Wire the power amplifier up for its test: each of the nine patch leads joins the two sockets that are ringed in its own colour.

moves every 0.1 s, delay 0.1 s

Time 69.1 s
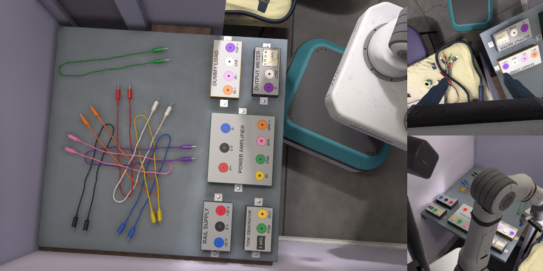C584 R541801376501600500460500408110e611687348

hold
B496500500
B486500500
B473500500
B463500499
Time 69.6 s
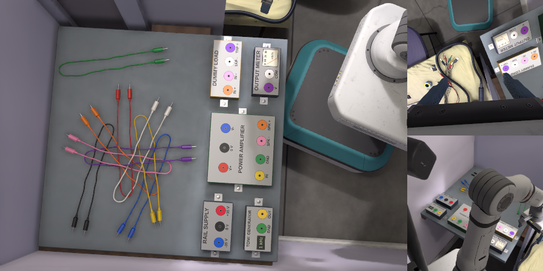C584 R545801374501600500460500408110e614687347

B459500499
B460500499
B467500499
B478500499
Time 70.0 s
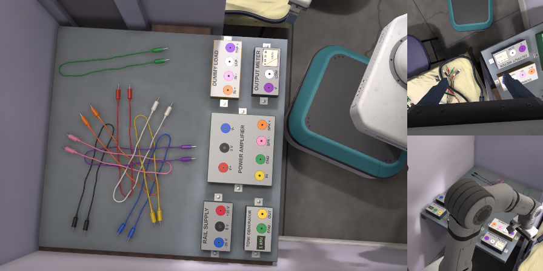C584 R561800368500600500460500408110e629687341

hold
B498500504
B500500512
B500500524
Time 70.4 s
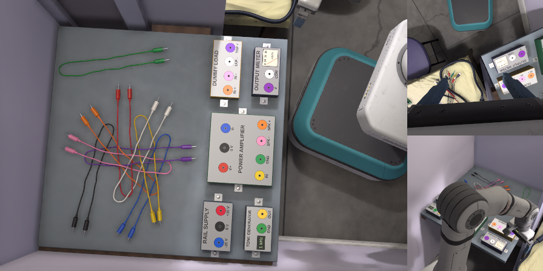C584 R564801366501600500460500408110e634687339

R501499499 B500500537
B501501548
B501501558
R500500500 B502501568
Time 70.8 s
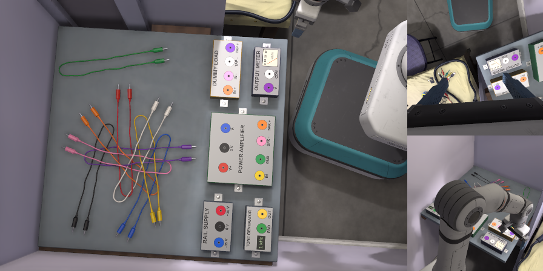C584 R561800359501600500467500406110e633687337

R500500499 B502501578
B502502587
B501502594
B502503601
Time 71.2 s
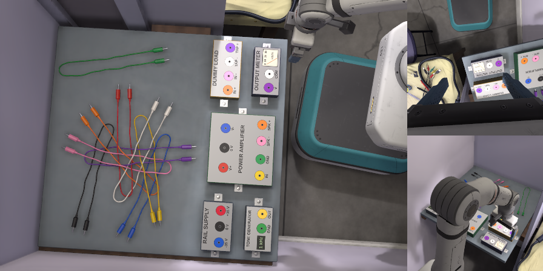C584 R557801342501600500483500401110e632687333

R500500499 B504505606
B502503607
B500502609
B503508606
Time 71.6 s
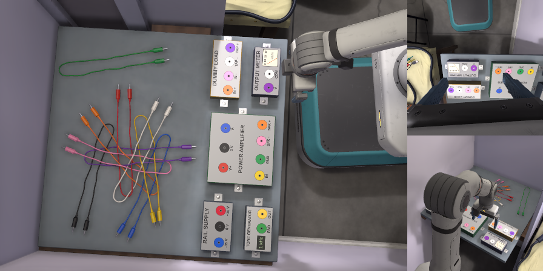C584 R556800317501600500507500400110e631687327

B501507604
B498504605
B502510600
B502510594
